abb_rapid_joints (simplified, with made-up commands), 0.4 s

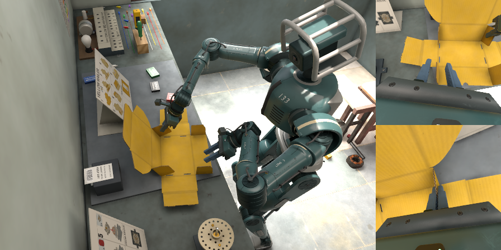R joints 88 27 -103 90 62 -65 72, 575 -102 76, 45 1 -89, 1 -100 0, 2. L joints 90 37 -108 144 30 -97 98, 394 121 151, 75 2 -66, -11 -98 -16, 36. Torso joints 428. Base. Camera 545 846 1148, -6 -67 -74, -100 7 2
T_ROB_R: MoveAbsJ [87.8,27.4,-103.5,90.3,61.6,-64.9,71.8], v10, fine, tool0;
T_ROB_R: g_MoveTo 2.1;
T_ROB_L: MoveAbsJ [90.2,37.5,-107.9,143.7,29.8,-96.9,98.5], v10, fine, tool0;
T_ROB_L: g_MoveTo 35.8;
Set_torso [427.6];
Set_base [0.0,0.0,0.0];

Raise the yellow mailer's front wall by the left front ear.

T_ROB_R: MoveAbsJ [87.6,27.6,-103.6,90.4,61.2,-64.5,72.0], v10, fine, tool0;
T_ROB_R: g_MoveTo 0.1;
T_ROB_L: MoveAbsJ [77.8,34.1,-123.7,138.6,2.6,-98.7,117.3], v300, fine, tool0;
Set_torso [429.4];
